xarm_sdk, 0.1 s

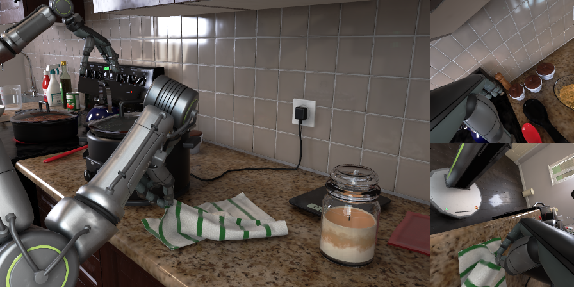R 458 -231 80, 49 2 -87, -46 85 -24, 0, tips 18 48 147, 21 64 148, 8 54 75, -12 51 67, -26 50 61. L 688 496 307, 0 0 -100, -100 0 0, 114, tips 18 13 147, 25 -124 148, 5 -124 149, -15 -125 145, -33 -123 122. Camera 37 -846 403, 66 71 -26, 73 -68 0
right.set_servo_cartesian([457.8, -231.5, 80.4, -164.7, 25.3, -145.0])
right.set_gripper_position(0)
right.move_thumb(18.1, 47.5, 146.8)
right.move_index(21.1, 63.9, 147.8)
right.move_middle(8.0, 53.8, 74.7)
right.move_ring(-11.9, 51.1, 66.7)
right.move_little(-26.1, 49.6, 60.6)
left.set_servo_cartesian([688.4, 496.3, 306.8, 179.9, 0.0, -90.0])
left.set_gripper_position(850)
left.move_thumb(17.9, 12.6, 147.0)
left.move_index(25.1, -124.1, 148.4)
left.move_middle(4.8, -124.5, 149.1)
left.move_ring(-14.9, -125.3, 144.7)
left.move_little(-33.4, -123.0, 122.4)

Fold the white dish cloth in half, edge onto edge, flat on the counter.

right.set_servo_cartesian([454.9, -213.1, 48.9, -162.9, 25.9, -138.3])
right.move_thumb(20.2, 65.2, 139.9)
right.move_index(22.8, 48.8, 141.7)
right.move_middle(7.9, 53.9, 74.8)
right.move_ring(-12.0, 51.3, 66.7)
right.move_little(-25.7, 49.6, 60.6)
left.set_servo_cartesian([688.4, 496.5, 306.7, 179.9, 0.0, -90.0])
